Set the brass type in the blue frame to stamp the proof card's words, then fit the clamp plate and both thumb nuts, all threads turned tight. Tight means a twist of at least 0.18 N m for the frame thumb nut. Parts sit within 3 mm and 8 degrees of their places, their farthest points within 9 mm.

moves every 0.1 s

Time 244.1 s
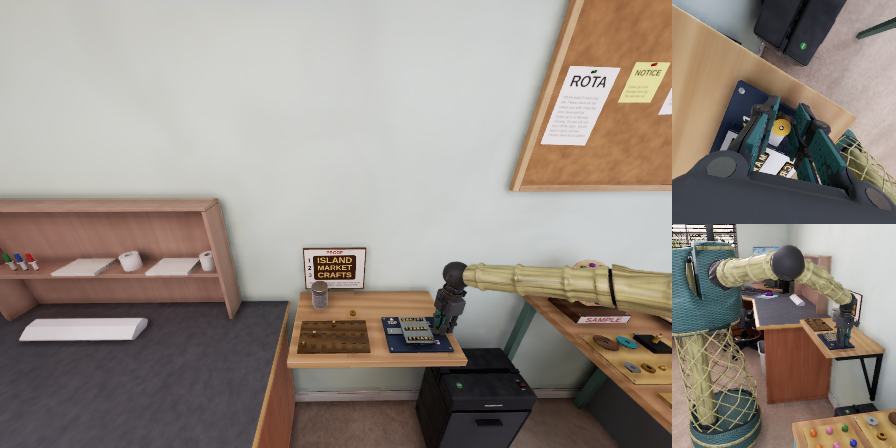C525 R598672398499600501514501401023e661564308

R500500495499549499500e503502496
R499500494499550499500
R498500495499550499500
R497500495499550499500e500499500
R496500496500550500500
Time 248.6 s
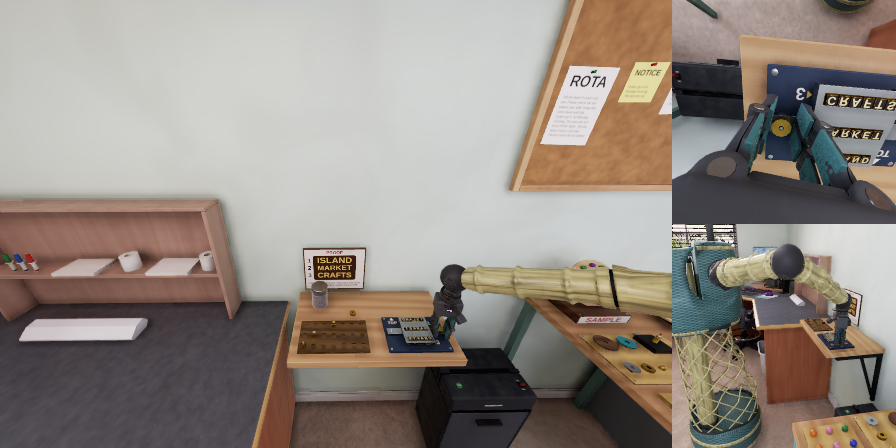C525 R594672395500600501401499517035e661563308

R502499500500473500500
R504500499500459500500e502503497
R505500500500453500500e502506498
R504500501500452500500e501504499
R503500502500452500500e500501500
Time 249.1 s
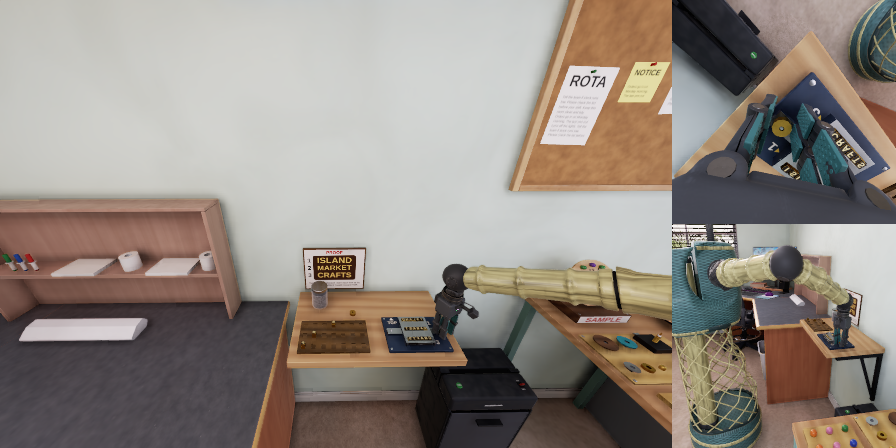C525 R597672395500600500418500442030e662564307

R502499503500451500500
R502499504500452500500
R502499504500451500500e499501502
R501500504500450500500e500502501
R500500505500450501500e498501504
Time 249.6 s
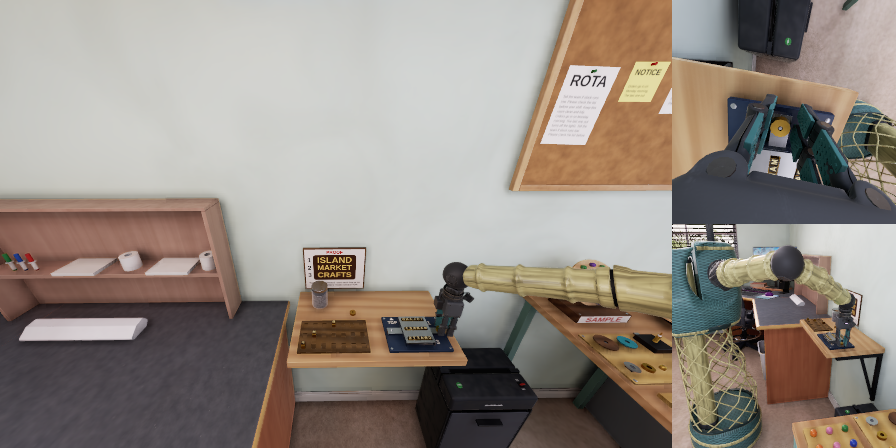C525 R598672398500600500498500400030e661564308

R498499506500450501500e497499505
R497499504501449500500e498499503
R497499504501450500500e498499503
R496498504500450500500e496498506
R495499503500449501500e497497504
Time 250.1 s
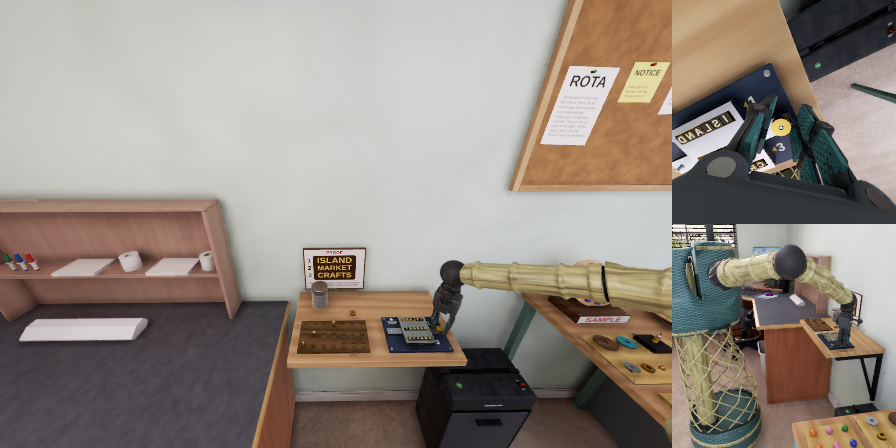C525 R596672400500600500581500441030e660564311

R495500502500449501500e498499503
R495499501500449500500e499501502
R494499500500449500500
R495500499500458500500
R497499500500478500500
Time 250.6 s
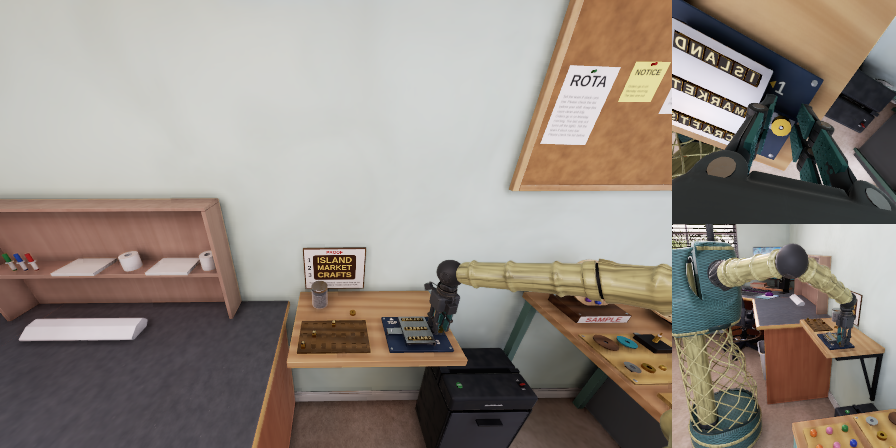C525 R594672401500600500598500522030e659563312

hold
hold
hold
R500500499500505500470
R501500499500513500500
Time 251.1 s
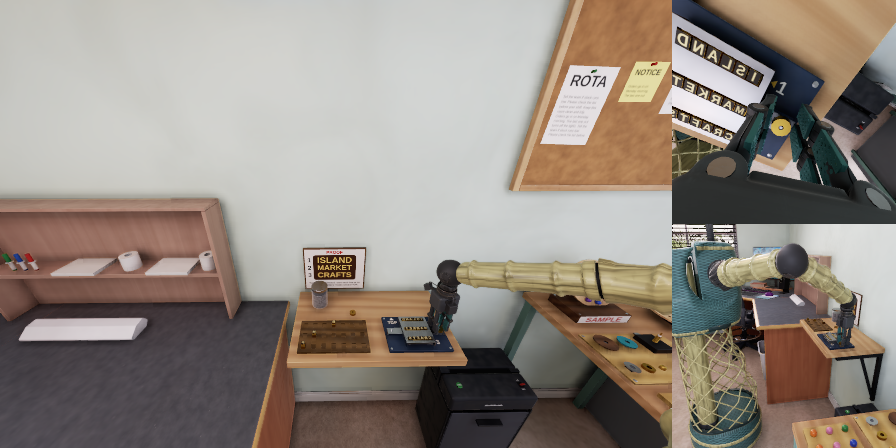C525 R594671401500600500598500519030e658563313

R502499500500529500500e502503498
R504499500500544500500
R505500498500551500500
R504500497500551499500
R504499496500551499500e504502494
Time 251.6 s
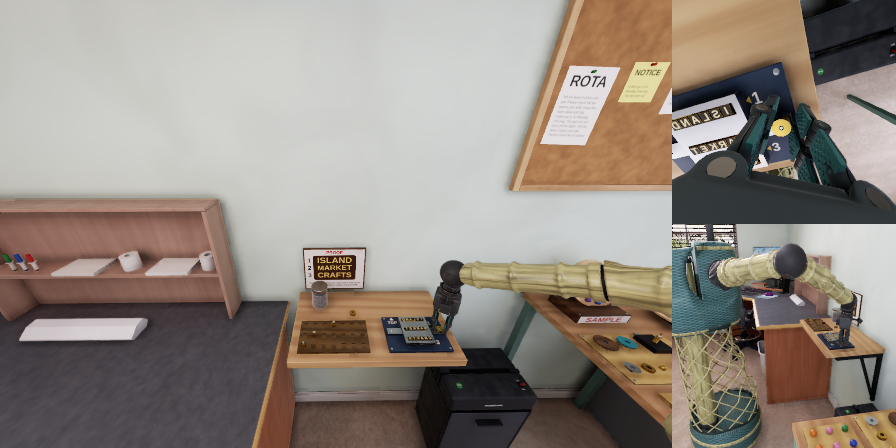C525 R597672400499600500579501439025e659563311

R503499496500550499500e504505495
R502499495500550499500
R501499495500551499500
R501499495499552499500e502501497
R500499494499551500500
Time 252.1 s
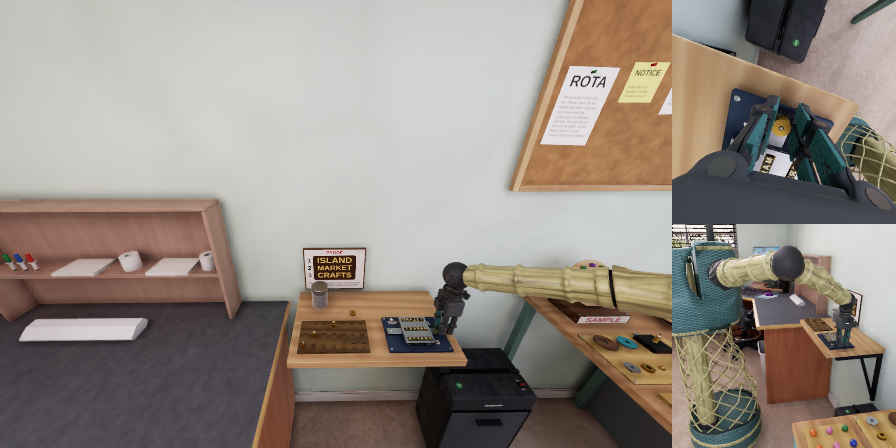C525 R598672398500600500497500400023e661565308

R498499494500551500500
R497499495499552499500
R497499495499552499500e500501500
R496499496500552499500
R496500496500551500500
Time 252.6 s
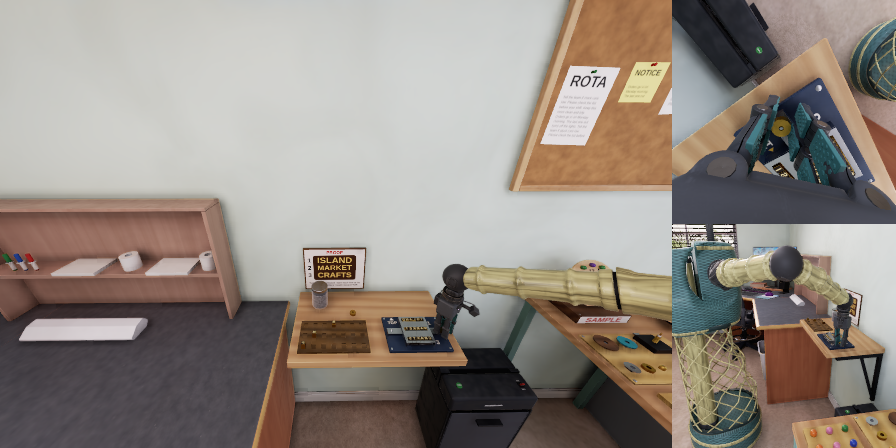C525 R596672396500600501418501443024e662565307

R496500498500534500500
R498500499499515500500
hold
hold
R499500499500502500510
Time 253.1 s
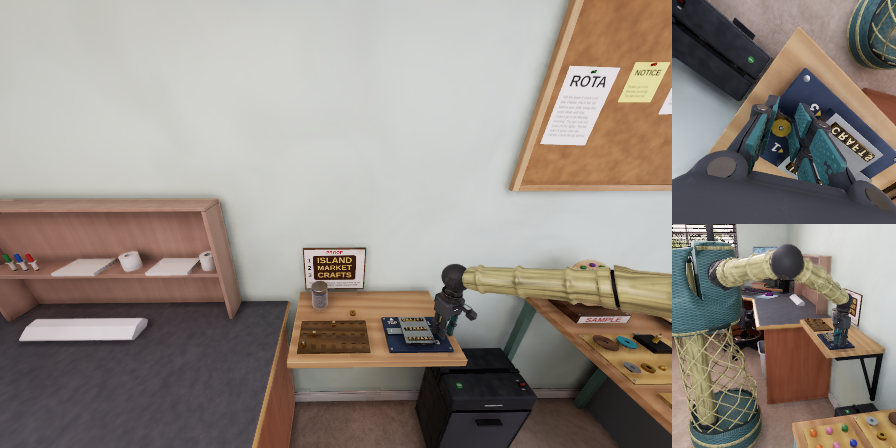C525 R596672395500600500408500461024e661564308

R499500499500502500507
hold
R500499500
hold
hold
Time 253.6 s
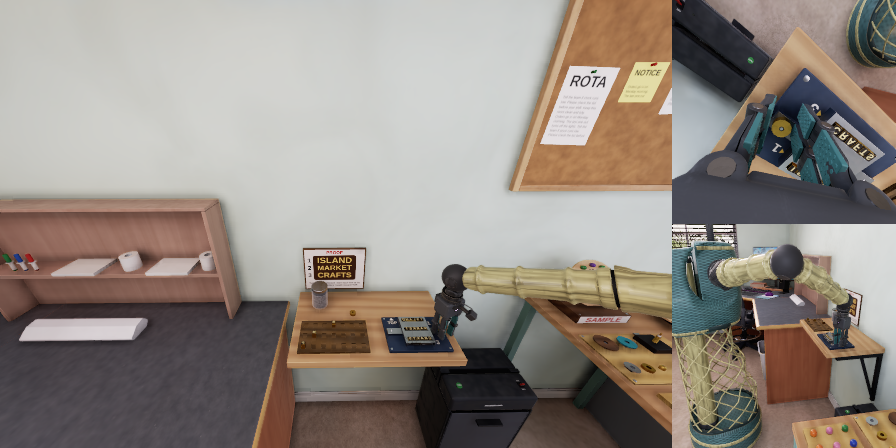C525 R596672395500600500407500463031e661564308

R496490501500500500504
R491482502
R478482506500495500500e490487512
R464489511500489500500e479482527
R454495514500485500500
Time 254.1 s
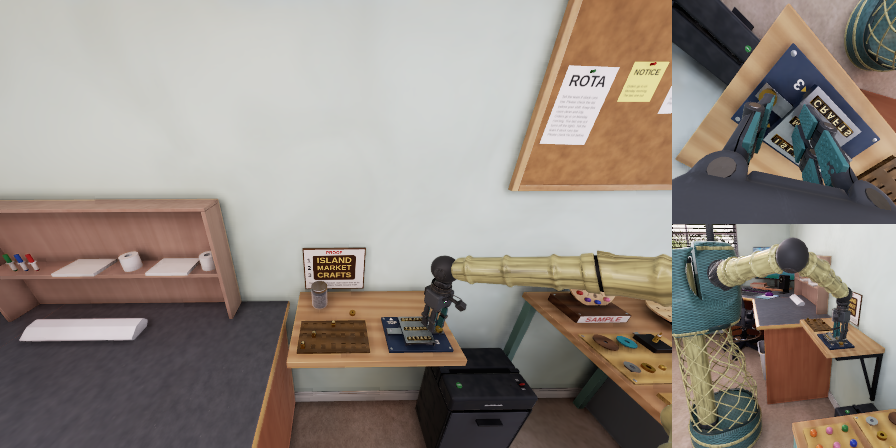C525 R584666399500600500412500453035e656558313

R450498515500482500500
R449498513500480500500
R450498513501479501500e464488535
R451500514501478501500e466493532
R451500514500477501500e464495532
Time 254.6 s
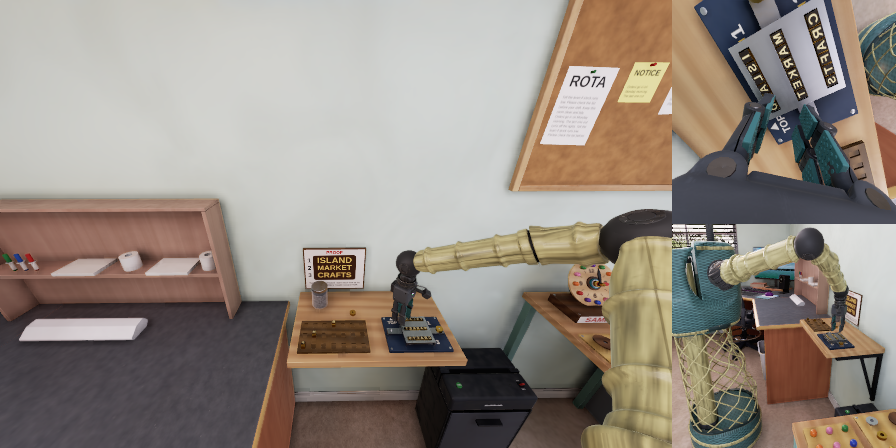C525 R557665407500600500437500423035e637549334

R450499514500477501500e463496530
R449499514501477501500e463498528
R450499513501478500500e463500527
R451499513500479500500e462501526
R451499514500479501500e462502524
